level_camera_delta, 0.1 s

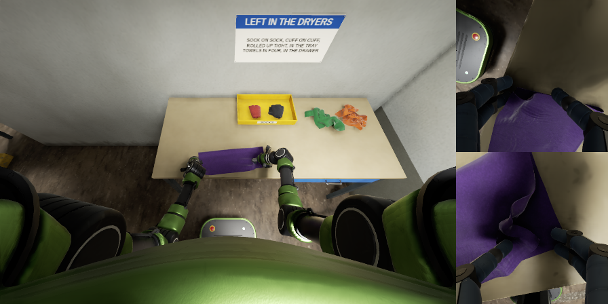R 208 971 411, -2 98 19, 98 6 -20, 52, tips 0 -34 146, 12 33 147, -12 37 147. L -187 971 367, -4 100 9, -34 -10 94, 51, tips 0 35 145, 12 -33 147, -12 -34 146. Base. Head 0 63. Camera 1813, 0 89 45, 100 0 0

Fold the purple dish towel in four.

R504501500498498499501t500500500i500500500m500499501 L501500496498500499501i500500500m500500500 B500500500 E500500
